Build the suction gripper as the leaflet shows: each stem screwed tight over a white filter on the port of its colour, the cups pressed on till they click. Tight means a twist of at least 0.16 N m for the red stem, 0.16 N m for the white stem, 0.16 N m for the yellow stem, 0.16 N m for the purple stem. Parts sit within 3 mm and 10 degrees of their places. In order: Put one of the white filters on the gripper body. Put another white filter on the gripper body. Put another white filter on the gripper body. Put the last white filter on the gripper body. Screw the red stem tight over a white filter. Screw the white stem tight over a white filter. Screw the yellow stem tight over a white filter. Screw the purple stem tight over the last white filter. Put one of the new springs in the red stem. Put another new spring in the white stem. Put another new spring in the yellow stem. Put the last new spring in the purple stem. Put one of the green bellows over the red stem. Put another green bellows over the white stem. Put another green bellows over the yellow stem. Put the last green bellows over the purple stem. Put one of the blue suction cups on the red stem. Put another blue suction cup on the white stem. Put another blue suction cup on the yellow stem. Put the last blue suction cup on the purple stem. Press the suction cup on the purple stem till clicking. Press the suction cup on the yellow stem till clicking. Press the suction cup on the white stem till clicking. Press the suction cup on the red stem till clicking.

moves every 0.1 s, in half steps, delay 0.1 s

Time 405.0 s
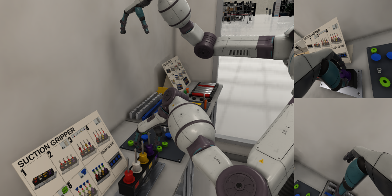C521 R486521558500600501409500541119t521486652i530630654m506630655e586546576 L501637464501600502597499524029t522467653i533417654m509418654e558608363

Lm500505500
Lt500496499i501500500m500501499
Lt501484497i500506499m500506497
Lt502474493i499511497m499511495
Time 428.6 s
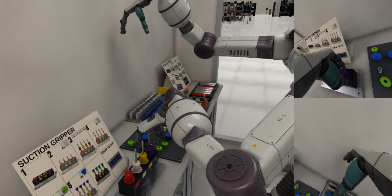C521 R486521558500600501409500540119t521486652i530630654m506630655e586546576 L501638464500600499600500494021t521462652i533420654m509421653e555587348

L498498499504600500500
L498498499504588500500
L498498499504578500500
L500498500505574498500e500456482
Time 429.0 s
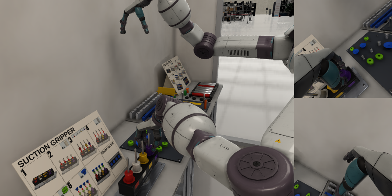C521 R486521557500600501409500540119t521486652i530630654m506630655e586547576 L501638464499600498578499437021t521462652i533420654m508421654e559579338

L500498500504572497500
L500498500503568499500
L499496502503568499500t503476492
L501496503503568499500t501488497i499506498m500505498
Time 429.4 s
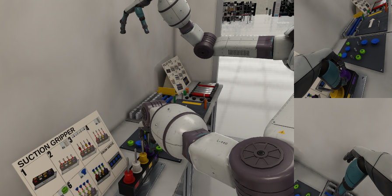C521 R486521557500600501409500541119t521486652i530630654m506630655e586547576 L501638463499600500530500405021t521462652i533420654m508421654e557573338

L501496503501568498500t500499500i500499500m500500501
L501496503501536498500t500501500m500499500
L502498501501488498500i500499500
L503500499498450499500t500499499i500499500m500499499
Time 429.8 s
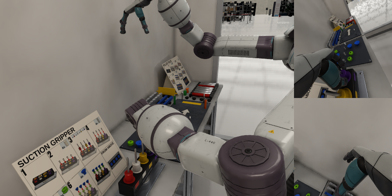C521 R486521557500600501409500541119t521486652i530630654m506630655e586546576 L501638464499600501495501400025t521465653i533419654m508420654e554574342

L503500499498436499500t500499499i500498500m500498500
L502500501499430502500e521506479
L502500501499428502500e522526486
L500500500499426502500i500501500
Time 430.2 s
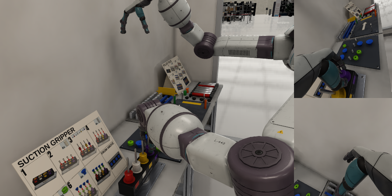C521 R486521557500600501409500540119t521486652i530630654m506630655e586546576 L501638464500600500541500409028t521465652i533417654m508418654e559575337

L498500499499426502500t501499500
L498498499499424502500
L500500500498418504500
L499500502498410504500
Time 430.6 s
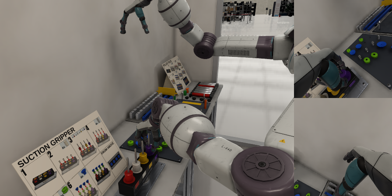C521 R486521558500600501409500541119t521486652i530630654m506630655e586546576 L501638464501600500578499437027t521465652i533418654m508418654e560580338

L499500502496400503500
L497498501496394503500t500503501i500499500m501500500e465568594
L499498502496408503500m501504500
L499498502495430502500
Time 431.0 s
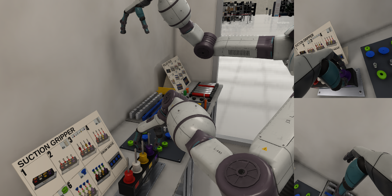C521 R486521558500600501409500541119t521486652i530630654m506630655e586546576 L501637464500600502599499511029t521466653i533417654m509418654e554595355

L500500500495458502500i500499500m500504500
L500498500495482502500t501492499i500503500m500502499
L501498498497508501500t502481495i499508498m499507497
L500500500499530502500t502475493i499511497m499510495
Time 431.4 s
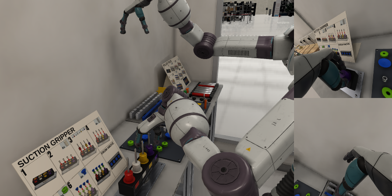C521 R486521558500600501409500541119t521486652i530630654m506630655e586546576 L501637464500600500594500534026t522465653i533418654m509420654e552598361

L499500497500562500500t501481494i499508498m499509496e517454433
L499500497500592500500t501479494i499508498m500510496
L499500497503604499500t502483495i499507498m500509497
L499500497504604500500t502480494i499508498m500510497e530430417
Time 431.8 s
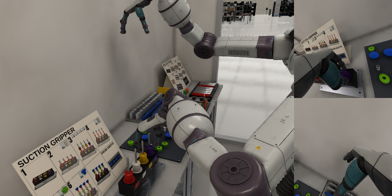C521 R486520558500600501409500540119t521486652i530630654m506630655e586546576 L501638464500600498599500484022t522463652i533420654m509421654e557587346

L499500497504594500500t502477492i499510497m499511495
L498500499505584498500t502476492i499511497m499512495
L500500500504576497500t502474492i499513497m499514495e503456475
L500500500504572497500
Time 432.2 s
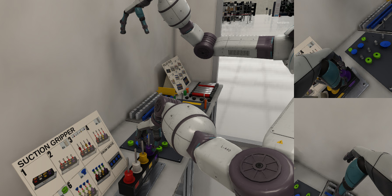C521 R486521557500600501409500541119t521486652i530630654m506630655e586546576 L501638464499600499568499427022t522463652i533420654m508421653e559577337

L500500500504570497500
L500500500504568497500
L500500500503568499500t502482494i498508497m500510496
L500500500503568499500t500495499i499502499m500503499
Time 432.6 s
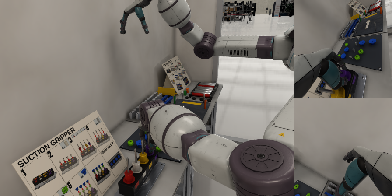C521 R486521557500600501409500541119t521486652i530630654m506630655e586547576 L501638463499600500530500405021t521463653i534421654m508421654e558574338

L501500503501556498500t500501500i500499500m500499500
L501500503500512500500e491496509
L502500501498468499500t500500499i500499500m500499500
L501500498498442499500t500499500m500499500
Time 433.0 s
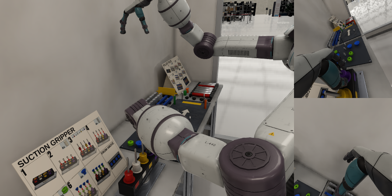C521 R486521558500600501409500541119t521486652i530630654m506630655e586546576 L501638464499600501497501400026t521466653i534420654m508421654e555576342

L503500499500434500500t500501500i500497500m500498500
L502500501499430502500i500498500m500498500e520506481
L500500500499430502500
L498500499499430502500i500501500m500499499
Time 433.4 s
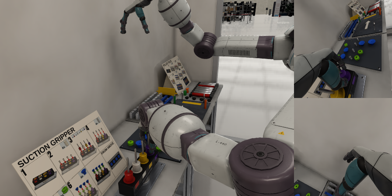C521 R486521557500600501409500541119t521486652i530630654m506630655e586546576 L501638464500600500541500409029t521466653i534417654m508418655e558574337

L498500499499428502500i500501500
L500500500499422502500i500500501m501499500
L499498502498416504500t501501500i500499500
L499498502498408504500
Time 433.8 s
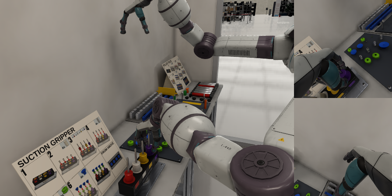C521 R486521557500600501409500541119t521486652i530630654m506630655e586546576 L501638463501600500585499448029t521466653i534417655m508417654e558581340

L499498502496398503500e468562578
L499498502496396503500t500498500i500502500m500501500
L498496504496412505500t500496500i500504500m500504500
L498498504495436502500
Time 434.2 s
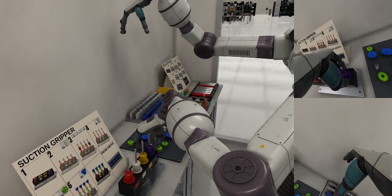C521 R486521557500600501409500541119t521486652i530630654m506630655e586546576 L501638463501600502600499508030t522467653i534417654m509416654e554591352

L499498502495466502500t500501500i500501500m500504500
Lt501499500m500499500
Lt502487497i499505499m500505498
Lt503476493i498511497m500509496
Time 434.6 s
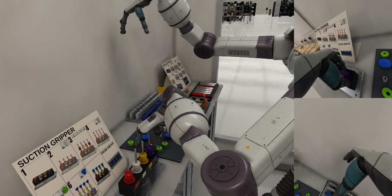C521 R486521558500600501409500541119t521486652i530630654m506630655e586546576 L501638464500600500593500536027t521466653i534419655m509419654e551597362

L498500499500508500500t503471491i498514496m499513495
L498500499500540500500t503473491e509468455
L498500499500572500500t503472491i498514496
L499500497503588499500
